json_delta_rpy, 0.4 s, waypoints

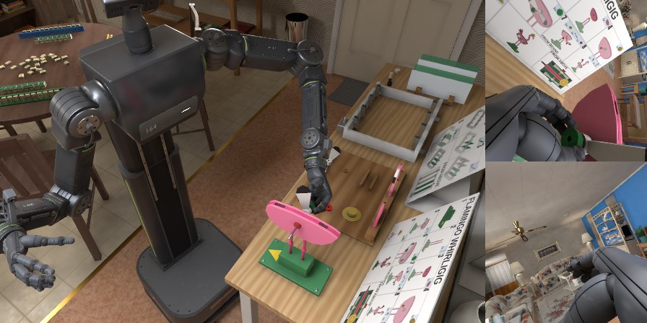R 345 -409 385, 67 70 -24, 73 -58 35, 81, tips 13 -10 103, 18 89 104, 3 90 105, -11 90 102, -24 88 86. L 532 137 220, 21 -98 0, -75 -16 65, 19, tips 13 -22 105, 20 -52 105, 6 -53 105, -8 -33 55, -18 -33 49. Base. Camera 868 -386 981, -54 47 -70, 69 73 -4

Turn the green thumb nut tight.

{"right": {"position": {"x": 0.4, "y": 0.1, "z": -0.1}, "rotation": {"roll": 0.0, "pitch": -0.1, "yaw": 0.0}}, "left": {"position": {"x": 0.3, "y": 1.5, "z": 1.3}, "rotation": {"roll": 6.6, "pitch": -28.1, "yaw": -1.0}, "grip": 0.02, "thumb": {"thumb_x": 0.2, "thumb_y": -15.8, "thumb_z": -4.2}, "index": {"index_x": -1.2, "index_y": 8.2, "index_z": -2.3}, "middle": {"middle_x": -1.1, "middle_y": 9.1, "middle_z": -3.1}, "ring": {"ring_x": 0.0, "ring_y": 0.0, "ring_z": -3.2}, "little": {"little_x": 1.0, "little_y": 0.0, "little_z": -2.0}}}
